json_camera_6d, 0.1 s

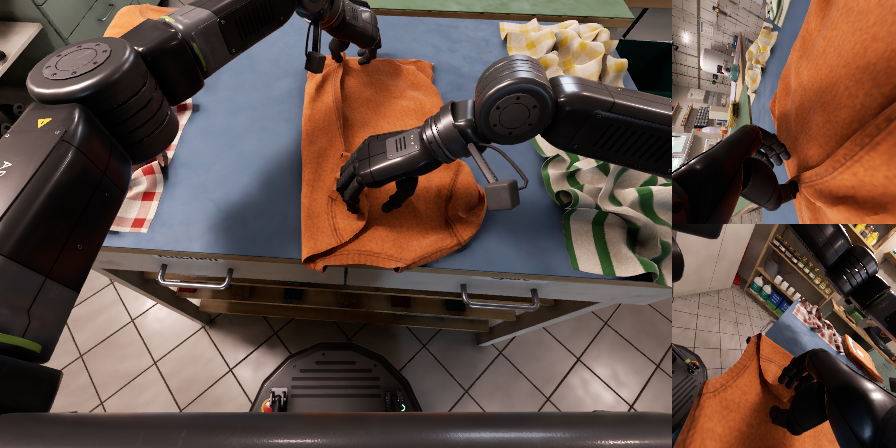R 54 -28 481, -11 47 88, -99 -6 -9, 33, tips 15 23 124, 21 71 126, 4 71 125, -13 71 122, -28 73 109. L 30 -338 649, -10 -4 99, -99 8 -10, 30, tips 15 -24 124, 21 -69 125, 4 -70 125, -13 -70 122, -28 -72 110. Base. Head 0 56. Camera 1298, 0 -47 -88
{"right": {"position": [0.054, -0.028, 0.481], "rotation": [-0.006, 0.883, -0.470, -0.994, -0.056, -0.093], "gripper": 0.033, "thumb": [0.015, 0.023, 0.124], "index": [0.021, 0.071, 0.126], "middle": [0.004, 0.071, 0.125], "ring": [-0.013, 0.071, 0.122], "little": [-0.028, 0.073, 0.109]}, "left": {"position": [0.030, -0.338, 0.649], "rotation": [0.075, 0.996, 0.045, -0.992, 0.080, -0.101], "gripper": 0.030, "thumb": [0.015, -0.024, 0.124], "index": [0.021, -0.069, 0.125], "middle": [0.004, -0.070, 0.125], "ring": [-0.013, -0.070, 0.122], "little": [-0.028, -0.072, 0.110]}, "base": [0.000, 0.000, 0.000], "head": [-0.002, 0.979]}

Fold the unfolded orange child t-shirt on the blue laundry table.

{"right": {"position": [0.069, -0.028, 0.481], "rotation": [-0.006, 0.881, -0.472, -0.997, -0.044, -0.070], "gripper": 0.033, "thumb": [0.015, 0.023, 0.124], "index": [0.021, 0.071, 0.125], "middle": [0.004, 0.071, 0.125], "ring": [-0.013, 0.071, 0.122], "little": [-0.028, 0.073, 0.109]}, "left": {"position": [0.040, -0.337, 0.649], "rotation": [0.076, 0.996, 0.042, -0.993, 0.079, -0.083], "gripper": 0.032, "thumb": [0.015, -0.024, 0.124], "index": [0.021, -0.070, 0.125], "middle": [0.004, -0.070, 0.125], "ring": [-0.013, -0.070, 0.122], "little": [-0.028, -0.073, 0.110]}, "base": [0.000, 0.000, 0.000], "head": [0.000, 0.978]}
